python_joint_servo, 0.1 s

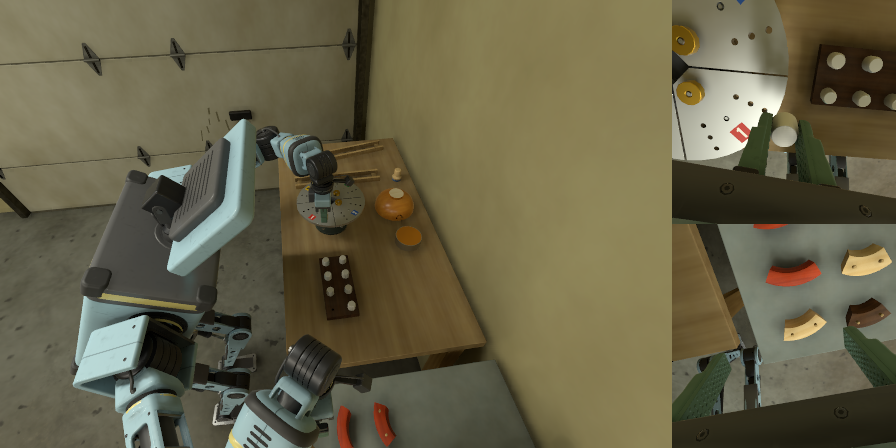R joints 139 70 -80 115 -73 110 -132, 420 -362 1025, 1 0 -100, 0 -100 0, 110. L joints 129 42 -79 104 99 -104 -124, 498 199 979, 1 -1 -100, -14 -99 1, 23. Torso joints 339. Base. Camera 429 -549 1769, 10 66 -74, 99 -15 0
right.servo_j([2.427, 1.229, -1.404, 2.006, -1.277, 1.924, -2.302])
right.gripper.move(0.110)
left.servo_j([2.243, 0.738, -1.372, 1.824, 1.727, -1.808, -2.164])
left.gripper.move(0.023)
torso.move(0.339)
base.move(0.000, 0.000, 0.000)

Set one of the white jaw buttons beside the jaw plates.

right.servo_j([2.427, 1.229, -1.404, 2.005, -1.278, 1.924, -2.303])
left.servo_j([2.209, 0.817, -1.370, 1.839, 1.697, -1.803, -2.235])
left.gripper.move(0.000)
